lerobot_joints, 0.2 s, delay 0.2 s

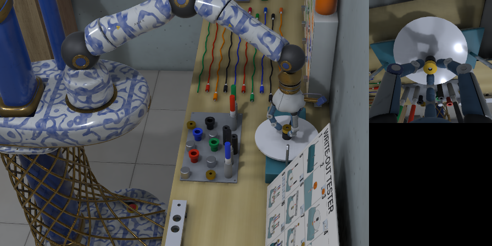R joints -12 62 -37 65 37 64 104, 652 -68 96, 1 0 -100, -65 -76 0, 30, tips 0 -23 147, 20 11 146, -20 11 146. Torso joints 574. Base. Camera 544 -1331 1302, -11 72 -68, 99 8 -7
{"j1.pos": -12.1, "j2.pos": 61.6, "j3.pos": -37.4, "j4.pos": 65.4, "j5.pos": 36.7, "j6.pos": 63.8, "j7.pos": 104.3, "grip.pos": 21, "thumb_x.pos": 0.0, "thumb_y.pos": -23.1, "thumb_z.pos": 146.5, "index_x.pos": 20.0, "index_y.pos": 10.9, "index_z.pos": 146.0, "middle_x.pos": -20.1, "middle_y.pos": 11.4, "middle_z.pos": 146.2, "t1.pos": 573.9, "forward.pos": 0.0, "left.pos": 0.0, "turn_left.pos": 0.0}

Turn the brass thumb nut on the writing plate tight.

{"j1.pos": -8.3, "j2.pos": 59.6, "j3.pos": -29.5, "j4.pos": 65.2, "j5.pos": 29.1, "j6.pos": 61.9, "j7.pos": 59.4, "grip.pos": 25, "thumb_x.pos": 0.0, "thumb_y.pos": -26.1, "thumb_z.pos": 145.9, "index_x.pos": 22.1, "index_y.pos": 12.5, "index_z.pos": 146.0, "middle_x.pos": -22.3, "middle_y.pos": 12.6, "middle_z.pos": 146.1, "t1.pos": 573.2, "forward.pos": 0.0, "left.pos": 0.1, "turn_left.pos": 0.0}
